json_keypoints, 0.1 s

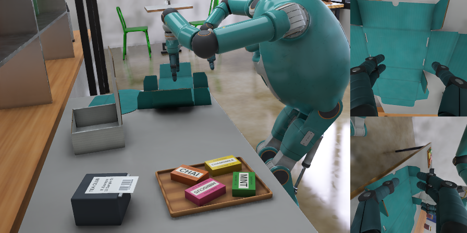R 331 -82 129, -2 88 -48, 8 48 87, 36, tips 0 -28 145, 12 25 146, -12 25 146. L 498 64 131, 1 -6 -100, 1 100 -6, 100, tips 0 59 146, 12 -58 147, -12 -58 147. Base. Camera 443 1693 550, 4 -93 -35, -100 -1 -8
{"right": {"points": [333.7, -187.3, 187.1, 328.9, -95.6, 104.9, 333.4, -68.7, 153.8], "thumb": [0.0, -28.3, 144.6], "index": [11.5, 24.8, 145.8], "middle": [-11.5, 24.8, 145.8]}, "left": {"points": [497.0, 71.1, 250.6, 498.1, 123.5, 127.1, 497.2, 3.6, 134.6], "thumb": [0.0, 59.1, 145.6], "index": [11.5, -58.2, 146.8], "middle": [-11.5, -58.1, 146.8]}, "base": [0.0, 0.0, 0.000]}

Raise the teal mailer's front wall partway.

{"right": {"points": [333.6, -187.9, 188.1, 328.7, -97.3, 104.2, 333.3, -68.5, 156.0], "thumb": [0.0, -29.4, 145.5], "index": [11.5, 27.7, 146.8], "middle": [-11.5, 27.7, 146.8]}, "left": {"points": [496.4, 43.8, 217.7, 497.0, 102.5, 96.9, 496.2, -18.2, 98.6], "thumb": [0.0, 58.7, 145.6], "index": [11.5, -58.5, 146.8], "middle": [-11.5, -58.4, 146.8]}, "base": [-0.1, 0.0, 0.000]}
